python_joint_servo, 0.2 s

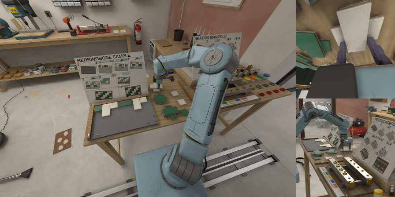R joints 44 39 56 101 -57 72 -71, 556 -58 36, 0 -1 -100, 98 -22 0, 48. Torso joints 406. Base. Head -15 47. Camera 17 165 533, 66 -17 -73, -25 -97 0
arm.servo_j([0.761, 0.677, 0.978, 1.761, -0.996, 1.249, -1.246])
arm.gripper.move(0.048)
torso.move(0.406)
base.move(0.000, 0.000, 0.000)
head.move(-0.254, 0.824)

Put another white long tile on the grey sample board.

arm.servo_j([0.773, 0.644, 0.994, 1.745, -0.974, 1.290, -1.286])
arm.gripper.move(0.038)
